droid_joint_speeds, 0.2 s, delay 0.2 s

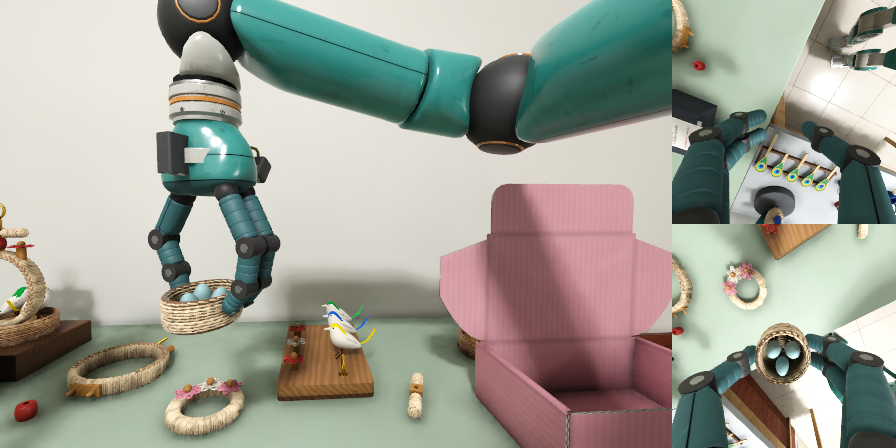R joints 97 52 -59 102 92 -101 -144, 480 -116 178, 1 -1 -100, -83 -56 0, 49, tips 0 -36 145, 12 29 146, -12 32 146. L joints 98 53 -60 95 92 -100 55, 511 134 182, 0 -1 -100, -99 14 0, 38, tips 0 28 145, 12 -27 147, -12 -27 147. Torso joints 442. Base. Head -34 2. Camera 181 -51 250, 83 -56 -4, -56 -83 0

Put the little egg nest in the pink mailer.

[0.00, 0.00, 0.00, 0.01, 0.00, 0.00, 0.01, 0.73, 0.000, 0.000, 0.000, 0.000, 0.000, 0.000, 0.000, 0.000, 0.000, 0.00, 0.00, 0.00, 0.01, 0.00, 0.00, 0.01, 0.70, 0.000, 0.000, 0.000, 0.000, 0.000, 0.000, 0.000, 0.000, 0.000, 0.000, -0.110, -0.153, -0.54, 0.00, 0.00]
